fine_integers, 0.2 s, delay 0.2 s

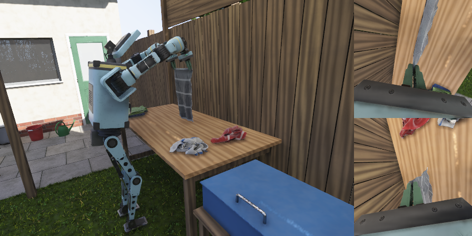R 605 -159 699, 27 -17 -95, -96 0 -28, 4. L 605 107 699, 27 -1 -96, -96 1 -27, 4. Base. Camera -303 -1576 776, 45 85 -28, 87 -49 -6
60547,-15858,69945,-21091,21708,-4863,385,60514,10667,69937,-20692,20953,-2920,438,0,0,0

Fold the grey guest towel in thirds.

61029,-15818,68330,-20367,21159,-5905,386,60932,10666,68374,-20118,20293,-3858,373,5,7,0
